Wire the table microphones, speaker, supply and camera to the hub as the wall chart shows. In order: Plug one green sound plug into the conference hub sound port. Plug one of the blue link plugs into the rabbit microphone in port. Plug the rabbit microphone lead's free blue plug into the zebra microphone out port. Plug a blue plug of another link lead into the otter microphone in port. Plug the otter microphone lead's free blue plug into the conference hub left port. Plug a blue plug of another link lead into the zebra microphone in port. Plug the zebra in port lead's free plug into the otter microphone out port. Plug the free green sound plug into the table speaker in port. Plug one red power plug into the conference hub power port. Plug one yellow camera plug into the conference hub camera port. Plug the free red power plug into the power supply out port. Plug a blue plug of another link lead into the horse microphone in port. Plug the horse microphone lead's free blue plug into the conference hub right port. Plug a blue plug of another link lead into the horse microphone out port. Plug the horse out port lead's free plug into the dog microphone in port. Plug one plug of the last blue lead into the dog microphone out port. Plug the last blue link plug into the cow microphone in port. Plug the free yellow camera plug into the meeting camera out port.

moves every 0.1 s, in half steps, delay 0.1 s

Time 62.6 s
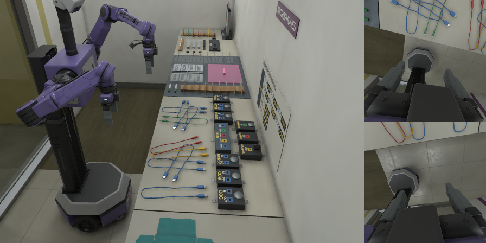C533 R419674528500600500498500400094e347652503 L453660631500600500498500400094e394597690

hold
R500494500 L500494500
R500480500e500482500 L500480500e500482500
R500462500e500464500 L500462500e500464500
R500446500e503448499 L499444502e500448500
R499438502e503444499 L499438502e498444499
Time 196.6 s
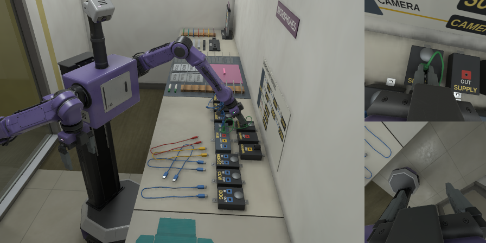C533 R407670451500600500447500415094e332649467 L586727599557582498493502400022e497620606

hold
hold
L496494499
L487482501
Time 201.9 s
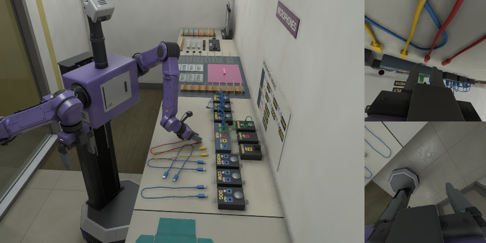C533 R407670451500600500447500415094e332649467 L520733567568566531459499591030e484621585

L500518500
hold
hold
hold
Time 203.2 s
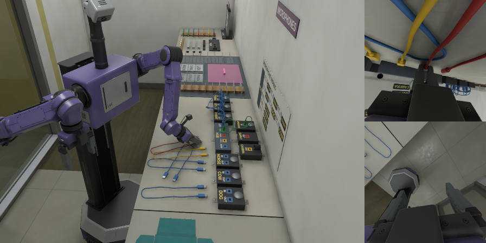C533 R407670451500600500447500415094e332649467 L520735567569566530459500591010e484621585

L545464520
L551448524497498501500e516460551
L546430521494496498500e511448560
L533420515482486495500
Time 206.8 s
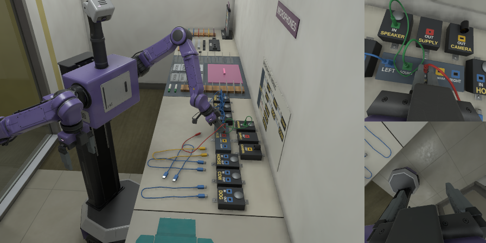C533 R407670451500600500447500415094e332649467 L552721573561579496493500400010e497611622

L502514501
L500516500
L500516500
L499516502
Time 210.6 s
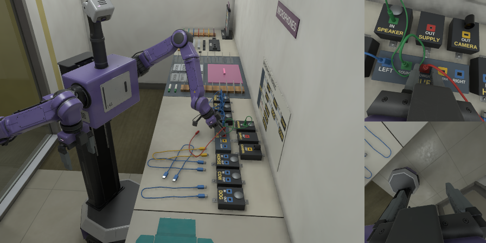C533 R407670451500600500447500415094e332649467 L553726573560580497493502400028e498614619

L468464501
L441442502501502498500e464450522
L425432501508510498500e454440520
L420438498518522498500
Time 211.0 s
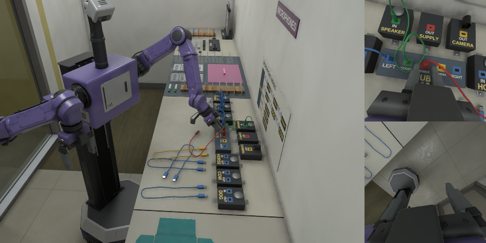C533 R407670451500600500447500415094e332649467 L547719573560580497492502400028e493607622

L432456494531538496500
L453476488545552494500
L470490483553562492522
L482498481558566492500
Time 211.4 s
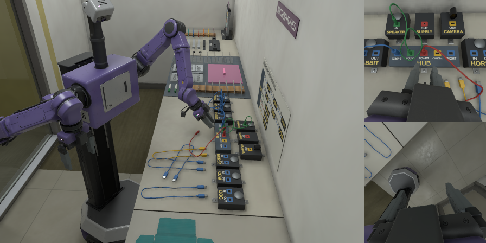C533 R407670452500600500447500415094e332649467 L536712572562578498471520406028e486601619

L485500478559568493500e486498460
L487502480562568493500e487500461
L487502480562568493500e486502462
L485502478562566493500e485502461
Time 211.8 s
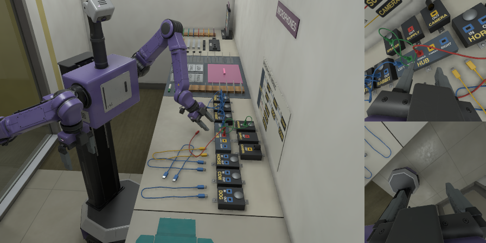C533 R407670451500600500447500415094e332649467 L534712569565576500441550436050e484600612

L485500478561566495500
L485500478564566494500
L485500478564566494500
L485502478564564494500
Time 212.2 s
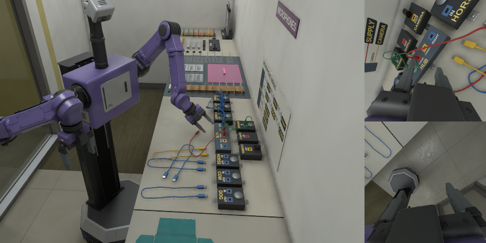C533 R407670451500600500447500415094e332649467 L531712565568573501428567484050e481600606

L487500480565562495500e488506468
L487500480565562495500
L487500480567562496500
L487500480567562496500
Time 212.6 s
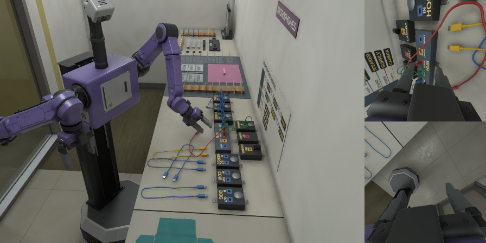C533 R407670451500600500447500415094e332649467 L529712562571570503433566535050e478601601

L485500478567562496500
L485500478569560497500
L485502478569560497500e494512477
L487506480570560498500
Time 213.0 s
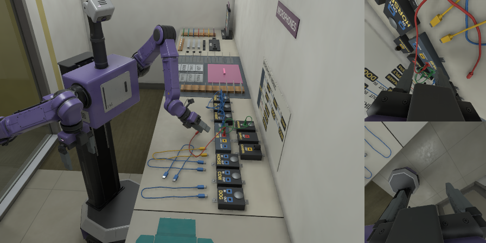C533 R407670451500600500447500415094e332649467 L527712558574567505455544577050e476603596

L487522480566556498500
L488544482560550499500
L490558486546538499500
L494558491532526499500e517548463
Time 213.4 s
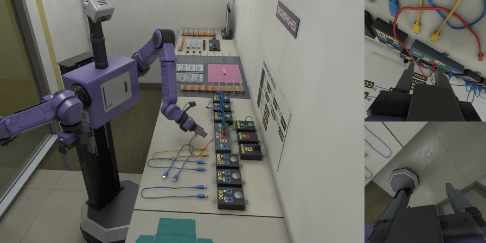C533 R407670452500600500447500415094e332649467 L525717555576565506483511598050e476608589

L497544493517514499500e522538481
L498526499e519524493
hold
L499502502500502500500
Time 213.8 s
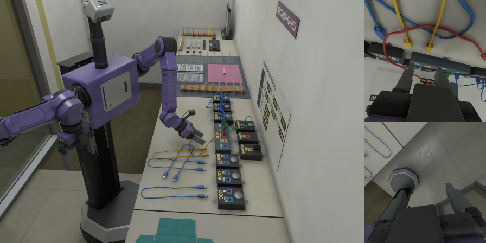C533 R407670451500600500447500415094e332649467 L524724554577564507491500600050e479613587

hold
hold
L501524498500498500484
L501546498499496502500e523542487
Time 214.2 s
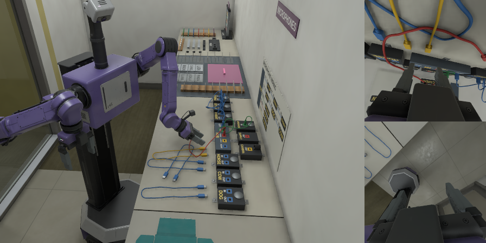C533 R407670451500600500447500415094e332649467 L524724554577564506492500600049e479613587

L500560500e537556488
L502558501e536554493
L502546501500498500500e523542491
L499532502
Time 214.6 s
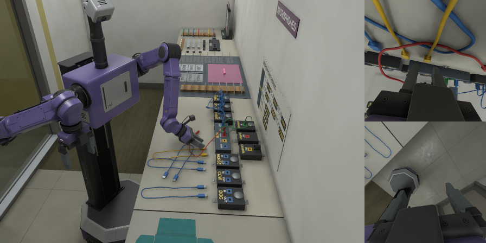C533 R407670451500600500447500415094e332649467 L524733554576564507490500600034e484622584

L499518502
hold
hold
L500500500
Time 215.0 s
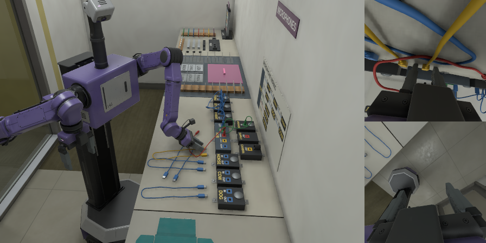C533 R407670451500600500447500415094e332649467 L524736554576564508490500599034e485624584

L500500500500500500466
hold
hold
hold
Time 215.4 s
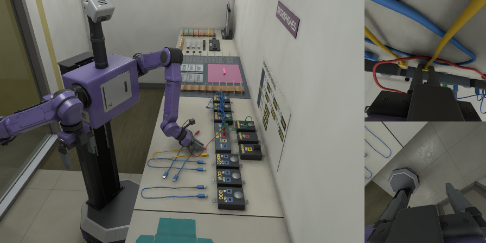C533 R407670451500600500447500415094e332649467 L524736554576564508490500599015e485624583

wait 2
L500486500
L500470500
L500438500497498501500
L502416501494496501500e489434543
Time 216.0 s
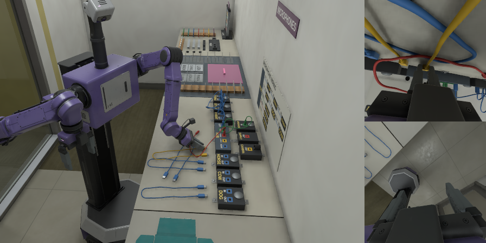C533 R407670451500600500447500415094e332649467 L524733554576564508490500599015e484621585

L505406503483486501500e489430553
L508414505469476499500e491438554
L513438506453462498500e496454543
L517464507441452499500e502472533
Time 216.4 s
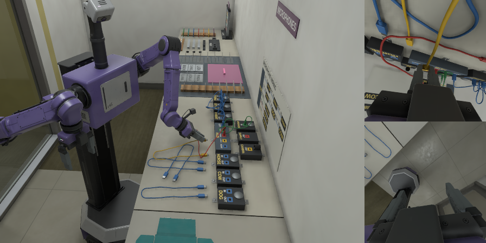C533 R407670452500600500447500415094e332649467 L525719554576565507481512598015e482610594

L519484508433444499500e507486526
L519494508431442500500
L518498509431440500500
L518498509431440500500
